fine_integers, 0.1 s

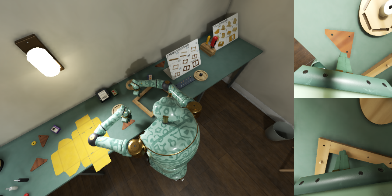R 613 -30 828, 0 0 -100, 68 -73 0, 0. L 415 189 855, 0 0 -100, 68 -74 -1, 0. Base. Camera -107 198 1999, 47 -21 -86, -53 -84 -9
61285,-2996,82802,29204,11549,23,0,41489,18927,85521,-29225,-11360,32,0,0,0,0

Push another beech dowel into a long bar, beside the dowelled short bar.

61311,-3017,81866,29203,11546,39,50,41494,18928,85510,-29224,-11368,20,0,-2,-2,-1
